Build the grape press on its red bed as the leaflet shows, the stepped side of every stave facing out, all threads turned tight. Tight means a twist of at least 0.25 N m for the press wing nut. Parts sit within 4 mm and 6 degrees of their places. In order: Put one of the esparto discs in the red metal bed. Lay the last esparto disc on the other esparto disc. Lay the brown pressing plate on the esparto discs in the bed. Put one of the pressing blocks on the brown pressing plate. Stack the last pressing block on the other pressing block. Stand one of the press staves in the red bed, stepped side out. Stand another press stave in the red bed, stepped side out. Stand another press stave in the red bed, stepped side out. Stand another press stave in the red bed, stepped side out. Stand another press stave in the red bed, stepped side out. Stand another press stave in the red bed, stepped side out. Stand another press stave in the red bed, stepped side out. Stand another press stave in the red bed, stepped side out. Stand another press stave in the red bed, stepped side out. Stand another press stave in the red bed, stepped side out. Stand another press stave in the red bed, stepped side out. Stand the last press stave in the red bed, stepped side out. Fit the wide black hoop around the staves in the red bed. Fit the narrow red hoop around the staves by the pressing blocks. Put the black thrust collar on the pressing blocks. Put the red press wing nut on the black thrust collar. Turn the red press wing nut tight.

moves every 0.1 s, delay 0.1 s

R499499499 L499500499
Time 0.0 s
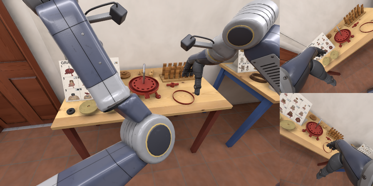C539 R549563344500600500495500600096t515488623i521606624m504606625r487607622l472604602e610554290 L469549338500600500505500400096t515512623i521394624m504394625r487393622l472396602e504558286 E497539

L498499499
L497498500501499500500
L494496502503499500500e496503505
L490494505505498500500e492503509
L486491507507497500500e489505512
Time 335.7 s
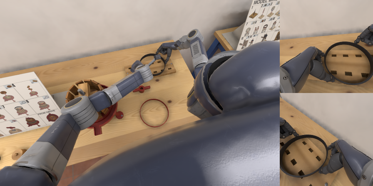C565 R538660389468592475437499578051t512503626i513592627m506544569r490540561l479540555e571613306 L508660364532591525563500423056t513502625i513406627m506456569r490460561l479461555e450601278 E470565

R497492497 L501491500m500500497r500499497e499494504
R497482497m500500497r500501498l500501498 L502481500t503489501m500500497l500499498
R498471497 L502470500t504489501i502508501m500500497r500499498
R498463496m500500497 L502462499i502509501m500499498r500499498l500499499
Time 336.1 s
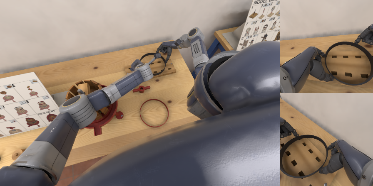C565 R538657389468592475437500578050t511503625i513591627m506544566r490540558l479540553e571612306 L507657364531592525563500423051t511498625i514409627m506456565r490459558l479460552e449599279 E470565

R497455497m500501498r500501499l500501499 L502454499m500499498l500499499
R497450497 L502449500r499499499e495484511
R498447497r499501499l500501499 L502447500e496481513
R498447497r499501499 L502446500e498480512
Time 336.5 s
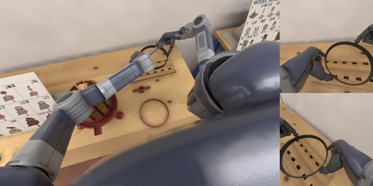C565 R538639389468592476438499578049t511504626i513591627m506545563r490541557l478541552e574610308 L507639364531592525563500423049t510496625i514409627m506455563r490458556l478459551e446595282 E470565

R497447497 L502446499e501480511
R497446496r500502499 L502446499e503478511
R497447496 L502447499e504476512
R497449497499499500500 L503449499e505475511
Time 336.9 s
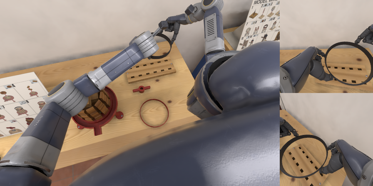C565 R538616389468592476438499578049t511504626i513591627m506545563r490542556l478542551e578603313 L507616364531592525564500423049t510496625i514409627m506455562r490458556l478459551e445587286 E470565

R497457497 L502456499
R497468496 L502466499
R497482496 L502481499
hold
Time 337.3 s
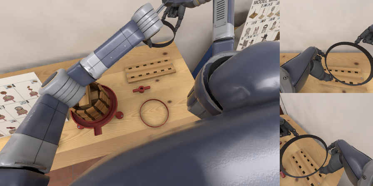C565 R538598389469592475438500578049t511504626i513591627m506545563r490543556l478542551e580594319 L507598364531592525563500423049t510496625i514409627m506455562r490458556l478459551e446578290 E470565

R497498497
hold
B499500499
B492501493
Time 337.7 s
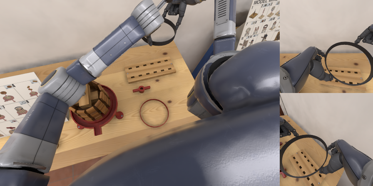C565 R538597389469592475438500578049t511504626i513591627m506545563r490543556l478542551e580593320 L507597364531592525563500423049t510496625i514409627m506455562r490458556l478459551e446578290 E470565

B479503483
B465506472
B454508462
B447510456
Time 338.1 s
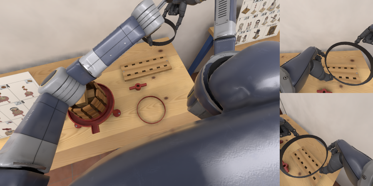C566 R539597388469592474437501578049t511504626i513591627m506545563r490543556l478542551e582593317 L508597363531592525563499423049t510496625i514409627m506455562r490458556l478459551e447577287 E470565

B444511454
B445511455
B451509459
B461507467
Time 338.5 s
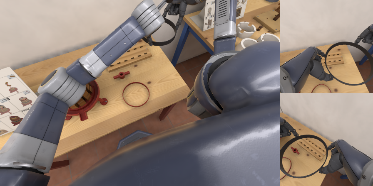C565 R538596389468591475438500578049t510504626i513591627m506545563r490543556l478542551e580594320 L507597364531592526563500423049t510496625i514409627m506455562r490458556l478459551e445578291 E470565

B474505478
B488502490
hold
hold
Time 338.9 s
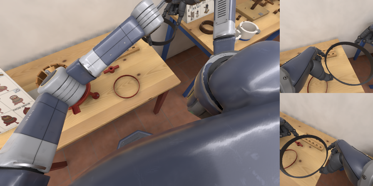C565 R538596390468592475438499578049t511504626i513591627m506545563r490543556l478542551e579594322 L507596365531592526563500423049t510496625i514409627m506455562r490458556l478459551e445578292 E470565

hold
hold
hold
hold
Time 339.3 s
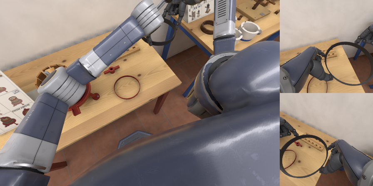C566 R538597389469592475437500578049t511504626i513591627m506545563r490543556l478542551e581593319 L507597364531592525563499423049t510496625i514409627m506455562r490458556l478459551e446578289 E470565

hold
hold
hold
hold
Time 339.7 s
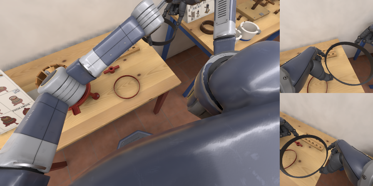C565 R538597389469592475438500578049t511504626i513591627m506545563r490543556l478542551e580593320 L507597364531592525563500423049t510496625i514409627m506455562r490458556l478459551e446578290 E470565

E513496
E540490
E574481
E602475
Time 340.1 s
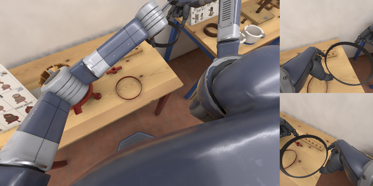C565 R547597386467592477442500581049t511504626i513591627m506545563r490543556l478542551e585594315 L515597363533592523559500419049t510496625i514409627m506455562r490458556l478459551e449578293 E473564

E615471
E609473
E586478
E552487
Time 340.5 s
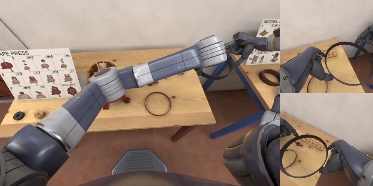C558 R609599348460592493484500599049t511504626i513591627m506545563r490543556l478542551e612596267 L570599342540592507517500401049t510496625i514409627m506455562r490458556l478459551e480580307 E500558

hold
hold
hold
hold
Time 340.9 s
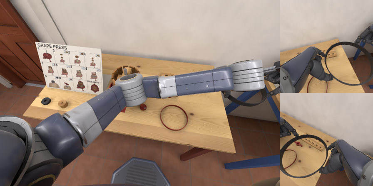C555 R628600326460592501502500600049t511504626i513591627m506545563r490543556l478542551e616596246 L588600327540592500499500400049t510496625i514409627m506455562r490458556l478459551e494581309 E510555

hold
hold
R482499503 L487498502
R467499507 L472498506
R454498511 L460499510
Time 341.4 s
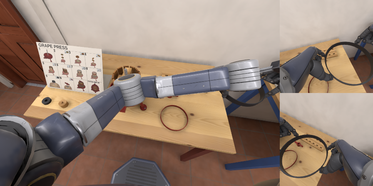C555 R624600327460591501502500600049t510504626i513591627m506545563r490543556l478542551e615597246 L584600328540592500499500400049t510496625i514409627m506455562r490458556l478459551e492581310 E510555

R447498513 L453499512e463514514
R445499513 L450499512e460513513
R445499512 L451499511e459514509
R445499512 L451499511e460514505
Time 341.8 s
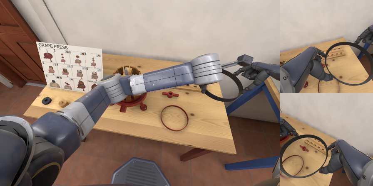C555 R604600333460592501502500600049t510504626i513591627m506545563r490543556l478542551e612603249 L565600334541591500499500400049t510496625i514409627m506455562r490458556l478459551e476588316 E510555

R446499512 L451499512e459514502
R445499513 L451499512e459514499
R444499513 L451499512e459512497
R445499513 L450499512e459512494
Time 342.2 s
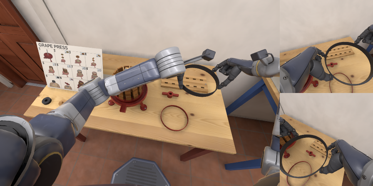C555 R583600339460592501502500600049t510504625i513591627m506545563r490543556l478542551e607606255 L543600340541591500499500400049t510496625i514409627m506455562r490458556l478459551e458595317 E510555

R445499512 L450500512e459512490
R445498512 L451499512e461511487
R445498512 L451499512e462511484
R445499512 L451499512e464510482
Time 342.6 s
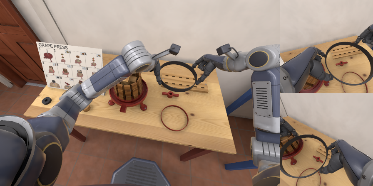C555 R561600345460592500502500600049t510504626i514591627m506545563r490543556l478542551e603605263 L521600346541591500499500400048t510496625i514410627m506455562r490458556l478459551e440600313 E510555

R445499512 L451499512e467510480
R445499512 L451499512e469509479
R445499512 L451500512r500499500l500499500e472508478
R445499512 L452499512e475507478
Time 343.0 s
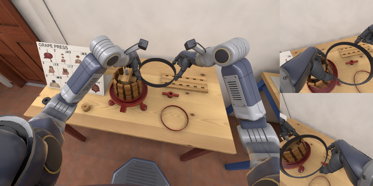C555 R539600352460592500502500600049t510504626i514591627m506545563r490543556l478542551e597603275 L499600352540591499499500400048t510496625i514410627m506455562r490458556l478459551e425604305 E510555

R446499512 L452499511e477505479
R446499512 L452500511e480504480
R447501511 L454501512e483504480
R454508509 L460509510e489507479
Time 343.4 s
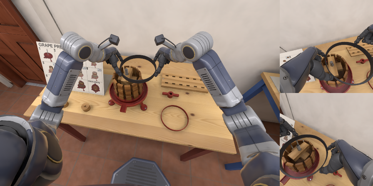C555 R517600358460592500502501600049t510504625i514590627m506545563r490543556l478542551e588598287 L477600358540591500499500400048t511495625i514410627m506455562r490457556l478458551e414607295 E510555

R463517507 L469519507e495512478
R477524503 L483525503e501515479
R489525500501499501500 L496525500e505515482
R496516498 L502516498
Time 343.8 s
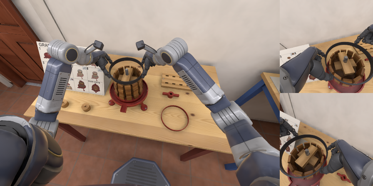C555 R505609361460592500502501600049t510504626i514590627m506545563r490543556l478542551e580598291 L465609362541591499499500400048t510495625i514410627m506455562r490457556l478458551e412611285 E510555

L504505498
hold
hold
hold
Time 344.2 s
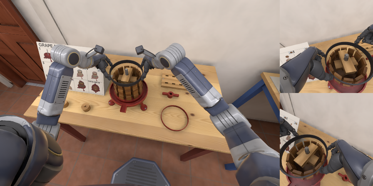C555 R505612362460592501501500600049t510504626i514590627m506545563r490543556l478542551e579601289 L465611362540592500499500400048t511495625i514410627m506455562r490457556l478458551e412614283 E510555

R497503498499499499500 L504506498499500498500
R498509498 L505513498
R498514498499500499500 L505517498499500498500
R498517498 L504518498
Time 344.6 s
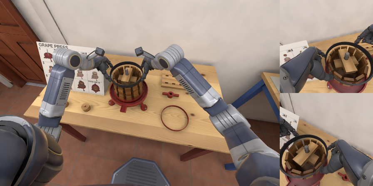C555 R505615362462592499501501600049t510504626i514590627m506545563r490543556l478542551e579601289 L465615362542591499500499400048t510495625i514410627m506455562r490457556l478458551e413615281 E510555

R497518498 L503519498
R497517498 L504519498
R498517497500499501500e501506494 L504518498
R498518497e501506494 L504518498
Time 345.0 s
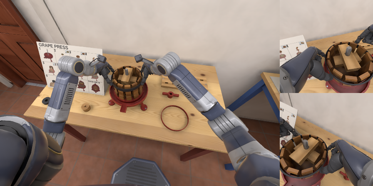C555 R505623362462593499502502600049t510504626i514590627m506545563r490543556l478542551e578605287 L465623362542591498500498400048t510495625i514410627m506455562r490457556l478458551e417619276 E510555

R497521498e499508493 L504521498
R497522498e498509493 L504523498
R498519498 L504520498
R498514498 L504514498
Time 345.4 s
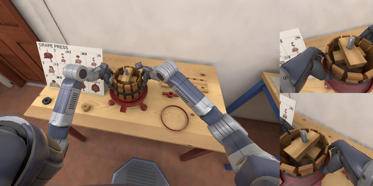C555 R505632362462592499501502600049t510504626i514590627m506545563r490543556l478542551e578608283 L465633362542591498500498400048t510495625i514410627m506455562r490457556l478458551e420623271 E510555

R497507498 L504507498
hold
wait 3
Rt505506501i502494501m500500501r500500501l500500501 Lt505494501i502506501m500500501
Rt505497500i502502500m500499505r500499502 Lt504503501i501497500m500501505r500502503l501502503
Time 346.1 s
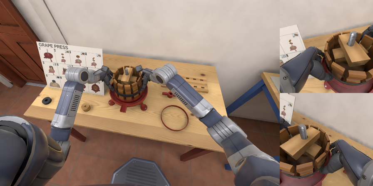C555 R505635362462592499501502600049t510504626i514590627m506545563r490543556l478542551e578609282 L465635362542591499500498400048t510495625i514410627m506455563r490457556l478458551e422624270 E510555

Rt505487499i502512498m500501507r500498505l501499504 Lt504513499i501488498m500502508r500501505l501502506
Rt505484498i502514497m500499509r500498508l501498505 Lt504516497i501486496m500500506r500501506l501502507
Rt503486497i501513497m500499507 Lt505514496i501488496m500500506
Rr500499505 Lt504510497i501494498m500500505l500501503
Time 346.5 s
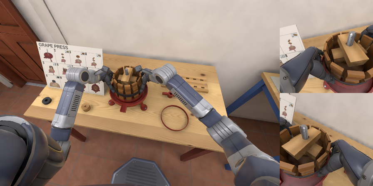C555 R504635361462592499501502600069t515490624i515603625m506544572r490541563l479540556e578609282 L466635362543590498500498400066t514509624i515399625m506456570r490459562l479461557e422624269 E510555

Rt500498499i500502499r500500502l500500502 Lt501503499i500496498r500500502
Rt500501500i500499500r500500501 Lt499499501i500497499r500500502
Rl500500502 Lr500500502
hold
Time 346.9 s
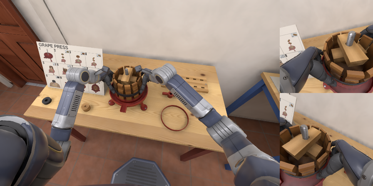C555 R504635362461592499501502600073t515487623i515606623m506544574r490541566l478540558e578609282 L466635362543590498500498400072t515514622i515397624m506457575r490459564l478461559e422624269 E510555

Lr500501501
R501499498l500499501
hold
hold
Rl501500500
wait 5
R505493499 L496493499
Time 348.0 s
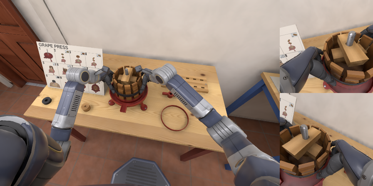C555 R504635361461592499501502600072t515488623i515605623m506544574r490541566l479539560e578609282 L466635362543590498500498400072t515513623i515395624m506457575r490460566l478461559e422624269 E510555

R514481500 L488482499e487492507
R519467500 L483469499e480487512
R517455499 L484457499e478482519
R519461495 L493453497e480480522
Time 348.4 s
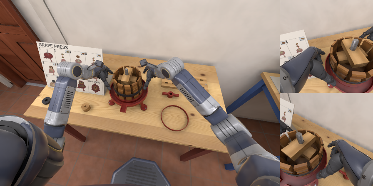C555 R510624362461592499501502600072t515488623i515605623m506544574r490541566l479539560e581607283 L460626362543590498500498400072t515513623i515395624m506457575r490460566l478461559e417621272 E510555

R527480488 L504454493e484480523
R534501481 L518460488e491483523
R538517477 L531466483e497486524
R540526475501500501500 L539470481e502486526
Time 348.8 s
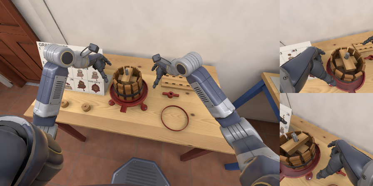C555 R522619356461592499501502600072t515488623i515606623m506544574r490541566l479539560e588606279 L464607358543590498500498400072t515513623i515395624m506457575r490460566l478461559e411613281 E510555

R540528475 L541471481e505484530
R539528475 L541476480501500501500e508484531
R539528475 L543483478e513486529
R539527476 L544493478e518492524
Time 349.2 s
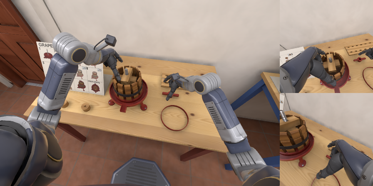C555 R539631345460592500501500600072t515488623i515606623m506544574r490541566l479539560e591618258 L482596350542591499500499400072t515513623i515395624m506457575r490460566l478461559e412606294 E510555

R539527476 L544506478e521500516
R538528475500500500500 L542518479e521508507
R538527475 L538527481e520514499
R539527475500499500500 L534534483e517518492
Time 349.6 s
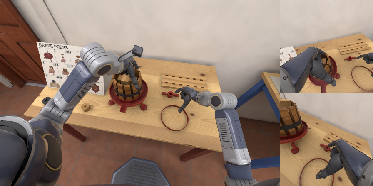C555 R556644334460592501501500600072t515488623i515605623m506544574r490541566l479539560e584626238 L500600341542591499500499400072t515513623i515395624m506457575r490460566l478461559e421606301 E510555

R539528475 L531538485e515519486
R532528479 L528540486e512519482
R520529487500500500500 L526542486501500500500e510519479
R510523493 L524543487e510518479
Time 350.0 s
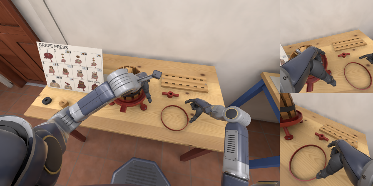C555 R571656325459591501501499600072t515488623i515606623m506544574r490541566l479539560e573630228 L514618335541591499500499400072t515513623i515395624m506457575r490460566l478461559e428614296 E510555

R503510497 L523543488e509516480
L523544488e509514481
L523544487e510512483
L524543487e511510486
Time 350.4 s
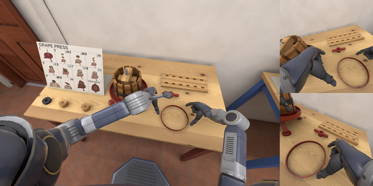C555 R573660324459591501501500600072t515488623i515606623m506544574r490541566l479539560e569630227 L525637329541591500500500400072t515513623i515395624m506457575r490460566l478461559e432621287 E510555

L523543488500500501500
L518540490
L511535493
L504524497e501503493
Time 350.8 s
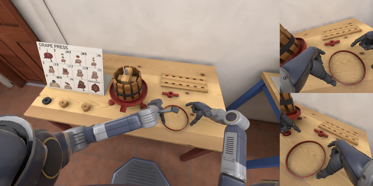C555 R573660324460591501501500600072t515488623i515606623m506544574r490541566l479539560e569630227 L534656325540592499500499400072t515513623i515395624m506457575r490460566l478461559e437625282 E510555

L500510499e499500498
Le499499500
hold
hold
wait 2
